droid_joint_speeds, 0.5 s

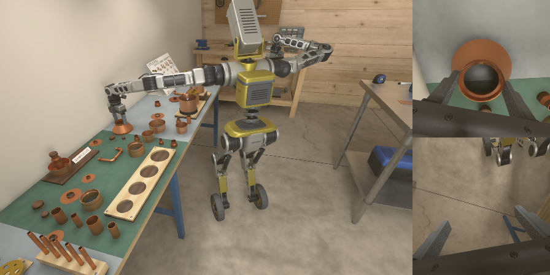R joints -4 100 31 135 -63 102 -129, 262 -308 278, 0 0 -100, 0 100 0, 110. L joints 60 86 -81 39 -75 75 -97, 251 745 67, 0 1 -100, -74 -68 0, 73. Torso joints 366. Base. Camera -1003 526 720, 79 -22 -57, -28 -96 -2

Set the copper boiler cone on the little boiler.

[0.00, -0.01, 0.00, 0.00, 0.00, 0.01, 0.00, 0.00, 0.07, 0.10, 0.06, 0.18, -0.11, 0.08, 0.11, 0.46, 0.000, 0.000, 0.000, 0.000]
